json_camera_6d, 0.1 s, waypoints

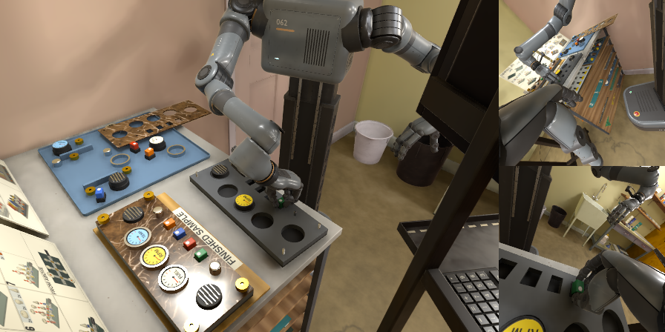R 90 96 894, 1 77 64, 92 -26 29, 14, tips 17 28 123, 25 66 125, 6 52 124, -14 43 56. L 488 -49 963, -1 80 60, 100 -4 7, 96, tips 17 13 122, 29 -106 123, 6 -107 125, -18 -107 121. Base. Camera 1533, 1 -80 -60
{"right": {"position": [0.090, 0.096, 0.894], "rotation": [-0.388, -0.586, 0.712, 0.922, -0.258, 0.290], "gripper": 0.014, "thumb": [0.017, 0.028, 0.123], "index": [0.025, 0.066, 0.125], "middle": [0.006, 0.052, 0.124], "ring": [-0.014, 0.043, 0.056]}, "left": {"position": [0.488, -0.049, 0.963], "rotation": [-0.081, -0.598, 0.797, 0.997, -0.040, 0.071], "gripper": 0.096, "thumb": [0.017, 0.013, 0.122], "index": [0.029, -0.106, 0.123], "middle": [0.006, -0.107, 0.125], "ring": [-0.018, -0.107, 0.121]}, "base": [0.000, 0.000, 0.000]}

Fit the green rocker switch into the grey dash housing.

{"right": {"position": [0.090, 0.093, 0.893], "rotation": [-0.387, -0.587, 0.711, 0.922, -0.257, 0.290], "gripper": 0.021, "thumb": [0.017, 0.024, 0.123], "index": [0.026, 0.070, 0.125], "middle": [0.006, 0.058, 0.124], "ring": [-0.013, 0.042, 0.057]}, "left": {"position": [0.488, -0.049, 0.963], "rotation": [-0.086, -0.600, 0.795, 0.996, -0.042, 0.077], "gripper": 0.096, "thumb": [0.017, 0.013, 0.122], "index": [0.029, -0.106, 0.123], "middle": [0.006, -0.107, 0.125], "ring": [-0.018, -0.107, 0.121]}, "base": [0.000, 0.000, 0.000]}
